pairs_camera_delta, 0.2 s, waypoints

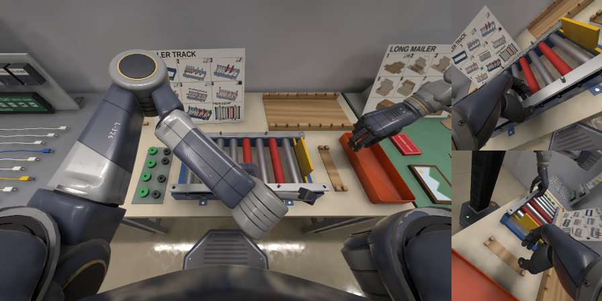R 432 -16 500, 0 56 83, -98 15 -10, 26, tips 15 26 125, 24 67 125, 6 68 125, -10 41 66, -21 40 59. L 68 110 483, 2 55 83, 3 83 -55, 18, tips 15 -30 124, 24 -63 125, 6 -64 125, -10 -43 56, -22 -41 51. Base. Head 0 56. Camera 559, 0 -56 -83

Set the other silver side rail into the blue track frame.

R: position x=+0 y=+0 z=+0 thumb thumb_x=+0 thumb_y=+0 thumb_z=+0 ring ring_x=+0 ring_y=+0 ring_z=+0 little little_x=-1 little_y=+0 little_z=-1 | L: position x=+0 y=+2 z=+3 rotation rx=+0.0 ry=+0.0 rz=-0.1 grip=-15 thumb thumb_x=+4 thumb_y=-24 thumb_z=-9 index index_x=-2 index_y=+11 index_z=-3 middle middle_x=+0 middle_y=+13 middle_z=-5 ring ring_x=+0 ring_y=+1 ring_z=+0 little little_x=+0 little_y=+0 little_z=+0 | base forward=+0 left=+0 turn_left=+0.0 | head pan=+0.1 tilt=+0.0
